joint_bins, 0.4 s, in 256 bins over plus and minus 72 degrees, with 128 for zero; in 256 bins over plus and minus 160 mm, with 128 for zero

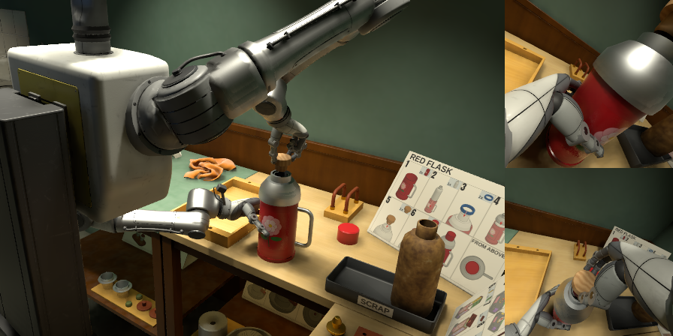R joints 114 48 -114 122 -124 57 -48, 550 -81 313, 6 24 -97, 96 -26 0, 45, tips 14 20 134, 27 81 136, 7 81 135, -11 46 60. L joints 6 13 -47 94 -19 -16 111, 549 -73 101, 19 -92 -34, -98 -20 0, 104, tips 9 11 132, 25 -111 134, 7 -111 136, -11 -109 132. Torso joints 850. Base. Camera -387 -760 752, 71 59 -38, 65 -76 3

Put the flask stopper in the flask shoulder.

126 128 128 129 126 129 130 73 128 128 128 128 128 128 128 128 128 128 128 128 128 128 128 128 128 128 128 223 128 128 128 128 128 128 128 128 128 128 128 128 128 128 128 128
